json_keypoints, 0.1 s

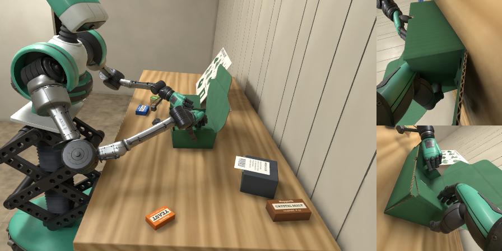R 592 -101 69, 40 32 -86, 10 92 38, 58, tips 15 11 124, 21 85 126, 4 83 125, -12 84 122, -28 85 109. L 596 126 47, 89 7 -44, -13 99 -10, 0, tips 15 -38 106, 19 -51 108, 6 -45 63, -10 -43 56, -22 -42 51. Base. Camera 489 -1100 589, 6 90 -44, 100 -2 9
{"right": {"points": [543.9, -138.5, 172.7, 587.5, -136.7, 54.2, 595.5, -64.6, 84.3], "thumb": [15.1, 10.6, 124.5], "index": [20.8, 85.3, 125.7], "middle": [4.0, 82.9, 125.1], "ring": [-12.5, 84.1, 122.1], "little": [-27.7, 84.8, 109.4]}, "left": {"points": [488.5, 117.1, 100.4, 594.4, 135.9, 46.2, 597.0, 116.1, 48.2], "thumb": [15.0, -38.0, 105.7], "index": [19.5, -51.3, 108.4], "middle": [6.3, -44.8, 62.6], "ring": [-10.0, -43.3, 55.7], "little": [-21.9, -41.9, 50.8]}, "base": [0.0, 0.0, 0.000]}

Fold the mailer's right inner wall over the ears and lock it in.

{"right": {"points": [545.9, -137.6, 170.5, 591.2, -135.0, 53.4, 597.0, -66.8, 80.3], "thumb": [15.0, 14.3, 124.4], "index": [21.2, 85.8, 125.7], "middle": [4.0, 80.4, 125.6], "ring": [-12.5, 79.2, 122.1], "little": [-27.7, 80.8, 109.3]}, "left": {"points": [487.7, 117.2, 91.3, 595.0, 136.4, 40.2, 597.6, 116.7, 42.1], "thumb": [19.1, -53.5, 96.2], "index": [22.2, -36.6, 97.2], "middle": [6.3, -44.5, 62.8], "ring": [-10.1, -43.6, 55.5], "little": [-21.3, -41.2, 51.4]}, "base": [-0.1, -0.1, 0.000]}
